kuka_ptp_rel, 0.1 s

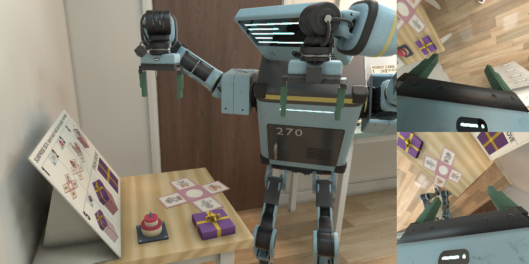R joints 33 120 27 104 126 -103 26, 394 -427 312, 0 0 -100, 0 -100 0, 110. L joints 157 9 -90 75 120 -103 69, 498 9 306, 0 0 -100, 0 100 0, 110. Torso joints 280. Base. Camera 1268 2 492, -90 -32 -30, -33 94 -1

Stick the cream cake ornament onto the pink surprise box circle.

SET_base({forward -6.3, left -10.6, turn_left 1.34})
